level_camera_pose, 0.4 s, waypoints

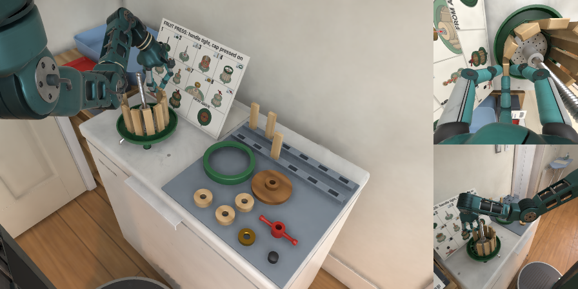R -198 637 917, 1 100 -1, -95 1 -31, 13, tips 0 -16 151, 15 8 151, -11 6 150. Base. Camera 789, 1 71 71, 100 -1 0
R451659479501600499405501469013t500500500i500500500m500500500 B500500500

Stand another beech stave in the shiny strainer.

R455652478499600502402500480027t500494501i504503501m492505502 B500500501
